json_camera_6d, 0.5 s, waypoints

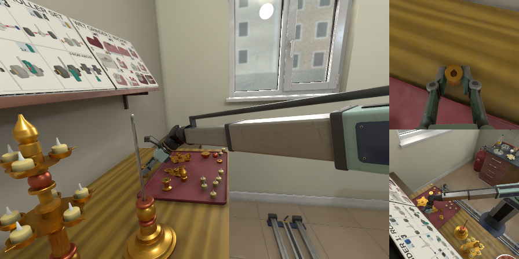R -229 188 807, -69 72 6, -17 -24 96, 26. Camera 403, -6 -97 -25
{"arm": {"position": [-0.229, 0.188, 0.807], "rotation": [-0.701, -0.652, -0.289, -0.172, -0.239, 0.956], "gripper": 0.026}}

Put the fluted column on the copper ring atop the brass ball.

{"arm": {"position": [-0.200, 0.075, 0.657], "rotation": [-0.701, -0.652, -0.289, -0.172, -0.239, 0.956], "gripper": 0.016}}
